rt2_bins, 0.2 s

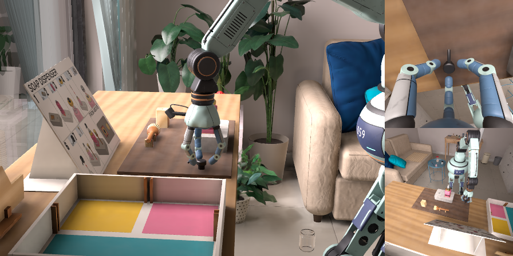R 551 13 40, 1 0 -100, -87 -50 0, 39, tips 0 -28 147, 24 14 147, -24 14 147. Base. Camera 874 1455 537, -19 -94 -27, -98 20 1

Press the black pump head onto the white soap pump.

0 128 128 124 128 128 128 185 128 128 128 128 128 128 128 128 128 128 128 128
